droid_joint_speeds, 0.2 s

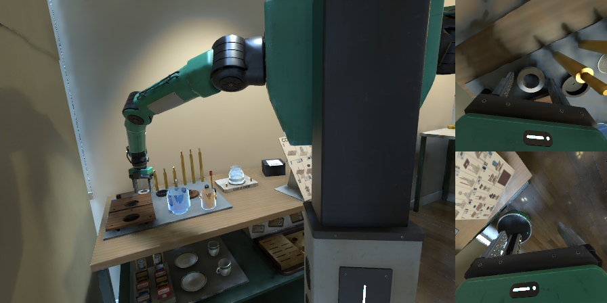R joints 123 69 -107 116 -74 97 -134, 479 -367 472, 0 0 -100, 0 -100 0, 110. L joints 58 66 -101 40 116 -55 -37, 467 795 33, 0 0 -100, -7 -100 0, 73. Torso joints 746. Base. Camera -578 164 461, 96 17 -22, 16 -98 -7

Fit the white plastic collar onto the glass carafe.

[0.00, 0.00, 0.00, 0.00, 0.00, 0.00, 0.00, 0.00, 0.00, -0.01, 0.01, -0.03, 0.01, -0.03, -0.02, 0.70, 0.000, 0.000, 0.000, 0.00]
